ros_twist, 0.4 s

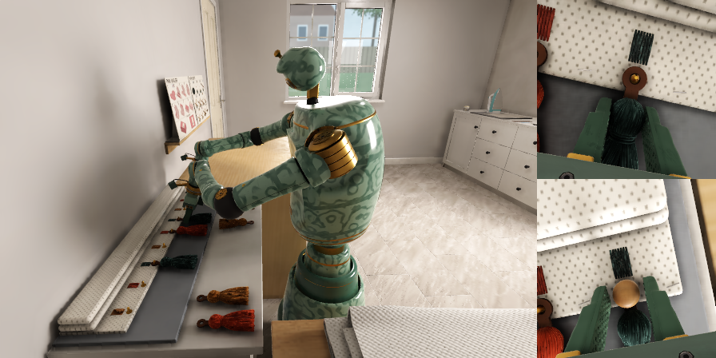R 590 -317 821, 33 0 -94, -1 -100 0, 32. L 560 -53 810, 33 0 -94, 0 -100 0, 29. Base. Camera 272 896 1350, -4 -93 -37, -100 4 -1

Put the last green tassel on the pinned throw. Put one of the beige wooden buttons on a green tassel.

right_twist: {linear: {x: 0.001, y: 0.000, z: 0.039}, angular: {x: 0.00, y: 0.00, z: 0.00}}
right_gripper: {position: 0.031}
left_twist: {linear: {x: -0.002, y: 0.001, z: 0.064}, angular: {x: 0.00, y: -0.02, z: 0.04}}
left_gripper: {position: 0.043}
cmd_vel: {linear: {x: 0.000, y: 0.000}, angular: {z: 0.000}}
